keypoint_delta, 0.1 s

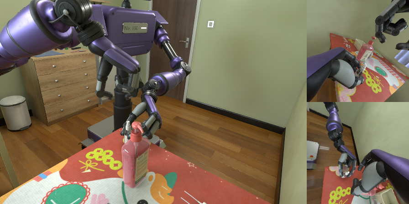R -121 298 652, -7 100 -5, 96 8 28, 25, tips 28 46 196, 29 118 198, 11 76 129, -17 70 115, -37 68 104. L -82 487 683, -62 48 -62, -70 1 71, 29, tips 27 -53 218, 42 -107 218, 11 -110 219, -18 -75 98, -39 -73 89. Camera 553, 2 42 91, 100 -6 0

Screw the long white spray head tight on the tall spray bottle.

R500500500504500500495500498t500500500i500500500m500500500r500500499l500500500 L500501500510499489489499510t502479494i499509497m500510496r500500499l501501500
